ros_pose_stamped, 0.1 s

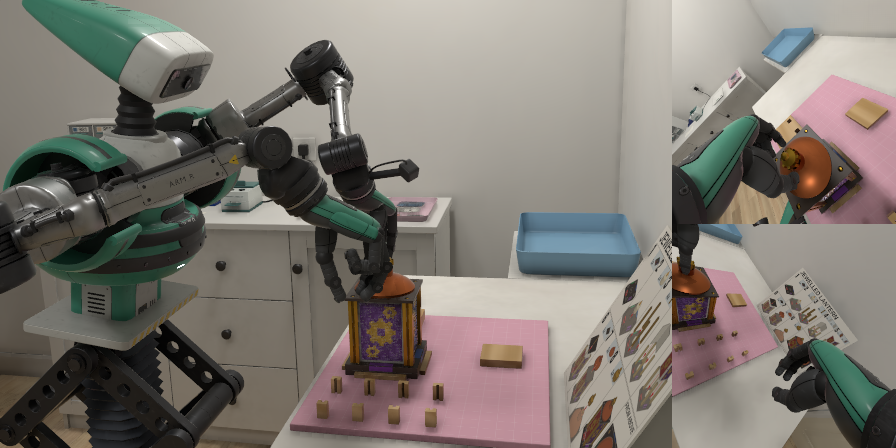R 465 -247 261, 0 1 -100, 86 51 1, 16, tips 15 31 125, 24 62 125, 6 63 126, -10 40 66, -22 39 60. L 436 94 203, 1 0 -100, -19 -98 0, 27, tips 15 -17 124, 15 -76 125, 6 -43 74, -10 -40 66, -21 -39 59. Base. Camera 700 -1192 585, -25 94 -24, 97 25 -4
right_pose: {position: {x: 0.4650, y: -0.2473, z: 0.2609}, orientation: {x: -0.493, y: -0.870, z: -0.004, w: 0.000}}
right_gripper: {position: 0.0160}
right_thumb: {thumb_x: 0.0151, thumb_y: 0.0314, thumb_z: 0.1249}
right_index: {index_x: 0.0239, index_y: 0.0622, index_z: 0.1251}
right_middle: {middle_x: 0.0059, middle_y: 0.0625, middle_z: 0.1258}
right_ring: {ring_x: -0.0101, ring_y: 0.0402, ring_z: 0.0657}
right_little: {little_x: -0.0216, little_y: 0.0390, little_z: 0.0598}
left_pose: {position: {x: 0.4359, y: 0.0940, z: 0.2028}, orientation: {x: 0.996, y: -0.095, z: 0.004, w: 0.001}}
left_gripper: {position: 0.0275}
left_thumb: {thumb_x: 0.0152, thumb_y: -0.0173, thumb_z: 0.1241}
left_index: {index_x: 0.0149, index_y: -0.0763, index_z: 0.1250}
left_middle: {middle_x: 0.0062, middle_y: -0.0432, middle_z: 0.0742}
left_ring: {ring_x: -0.0097, ring_y: -0.0401, ring_z: 0.0660}
left_little: {little_x: -0.0214, little_y: -0.0389, little_z: 0.0592}
base: {forward: 0.0000, left: 0.0000, turn_left: 0.000}

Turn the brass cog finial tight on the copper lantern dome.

right_pose: {position: {x: 0.4650, y: -0.2479, z: 0.2607}, orientation: {x: -0.493, y: -0.870, z: -0.004, w: 0.000}}
right_gripper: {position: 0.0165}
right_thumb: {thumb_x: 0.0151, thumb_y: 0.0312, thumb_z: 0.1249}
right_middle: {middle_x: 0.0058, middle_y: 0.0626, middle_z: 0.1258}
right_ring: {ring_x: -0.0101, ring_y: 0.0402, ring_z: 0.0654}
right_little: {little_x: -0.0214, little_y: 0.0390, little_z: 0.0598}
left_pose: {position: {x: 0.4370, y: 0.0935, z: 0.2035}, orientation: {x: 0.996, y: -0.090, z: 0.004, w: 0.001}}
left_gripper: {position: 0.0218}
left_thumb: {thumb_x: 0.0152, thumb_y: -0.0214, thumb_z: 0.1241}
left_index: {index_x: 0.0148, index_y: -0.0723, index_z: 0.1250}
left_middle: {middle_x: 0.0062, middle_y: -0.0435, middle_z: 0.0739}
left_little: {little_x: -0.0212, little_y: -0.0390, little_z: 0.0593}
base: {forward: -0.0001, left: 0.0000, turn_left: 0.000}
